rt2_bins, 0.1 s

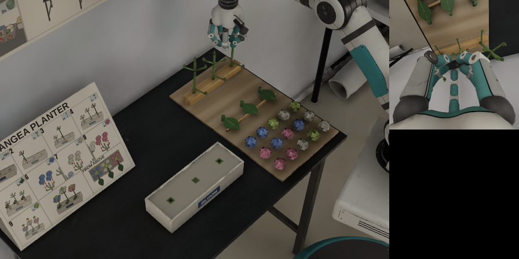R 693 -230 221, -1 0 -100, 100 4 -1, 25, tips 0 -21 147, 19 -7 147, 12 17 147, -12 17 147, -19 -7 147. Base. Camera 37 1121 1545, 32 -56 -76, -87 -49 0

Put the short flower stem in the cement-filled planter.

0 136 130 123 128 128 123 214 128 128 128 128 128 128 128 128 128 128 128 128 128 128 128 128 128 128
